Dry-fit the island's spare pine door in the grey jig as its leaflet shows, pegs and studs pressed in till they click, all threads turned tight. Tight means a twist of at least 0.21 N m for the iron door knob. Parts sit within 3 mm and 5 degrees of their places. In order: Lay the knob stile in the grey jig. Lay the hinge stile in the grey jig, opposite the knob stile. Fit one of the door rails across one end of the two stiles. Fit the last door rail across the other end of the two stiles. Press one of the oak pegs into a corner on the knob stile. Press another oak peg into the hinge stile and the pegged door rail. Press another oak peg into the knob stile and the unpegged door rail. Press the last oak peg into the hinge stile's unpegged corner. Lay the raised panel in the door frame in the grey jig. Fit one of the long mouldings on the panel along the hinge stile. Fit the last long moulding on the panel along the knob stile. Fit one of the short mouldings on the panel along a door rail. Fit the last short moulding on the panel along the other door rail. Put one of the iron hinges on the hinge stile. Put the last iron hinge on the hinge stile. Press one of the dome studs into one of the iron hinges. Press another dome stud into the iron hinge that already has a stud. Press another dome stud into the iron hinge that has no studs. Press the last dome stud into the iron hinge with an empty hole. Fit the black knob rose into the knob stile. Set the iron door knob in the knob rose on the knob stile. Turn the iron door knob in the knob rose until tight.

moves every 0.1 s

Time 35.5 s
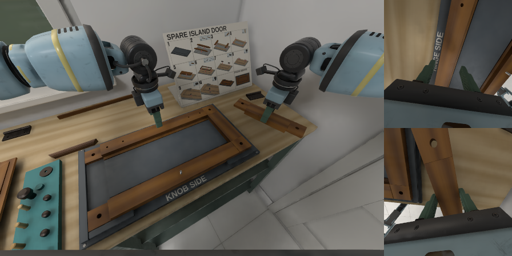C549 R569595346501600502565498576052e612532282 L469593341501600500546500411059e407530295 E500549

B499502502
B497507508
B494514517
B491521526
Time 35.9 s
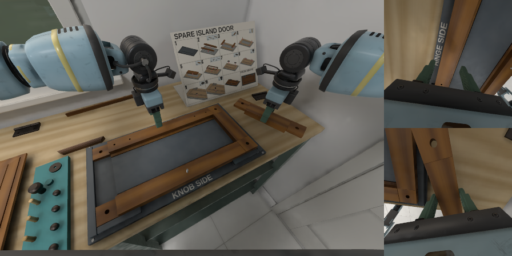C549 R568596346500600501565499576052e612532282 L469593341500600500547500411059e406530295 E500549

L498500500500500499500 B488527533
B486531538
B485533540
B485532540
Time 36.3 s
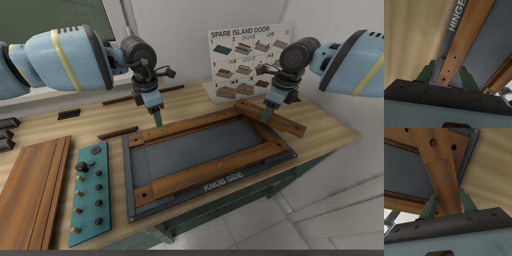C549 R569595346501600501565499576052e612532282 L469593341501600500546499411059e407530295 E500549

B486530537
B488526532
B491521526
L501500500 B494514518
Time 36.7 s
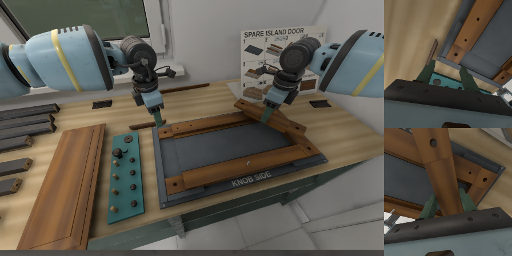C549 R569595346501600502565498576052e614532282 L470593341502600500546499411059e409530296 E500549

B497507509
B499504505
B499507508
B498515516
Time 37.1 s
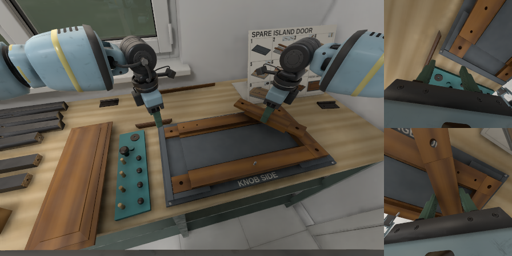C549 R568596346500600502565499576052e611532282 L469593341501600500546499411059e406530295 E500549

B496523525
B495528531
B494532535
B494534537
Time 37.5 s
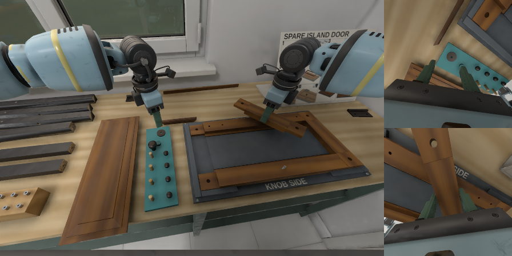C549 R568595346501600501565499576052e615532281 L469593341501600500546499411059e410530296 E500549

B494533537
B494531535
B495528531
B496523525
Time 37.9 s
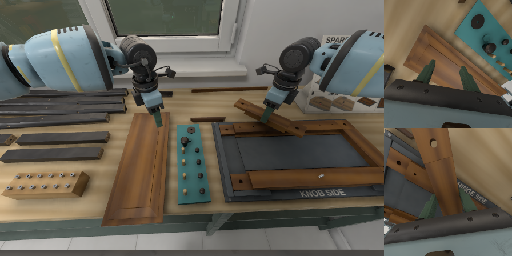C549 R569595346501600502565498576052e615532282 L469593341502600500546499411059e409530296 E500549

B497517519
B499510512
hold
hold
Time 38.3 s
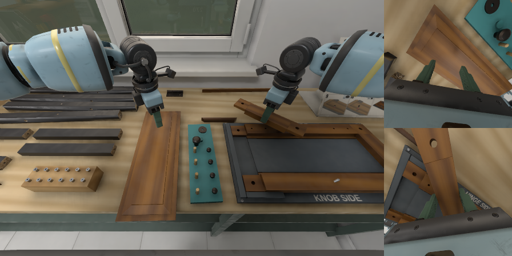C549 R569595346501600502565498576052e613532282 L470593341502600500546499411059e407530295 E500549

hold
hold
hold
hold
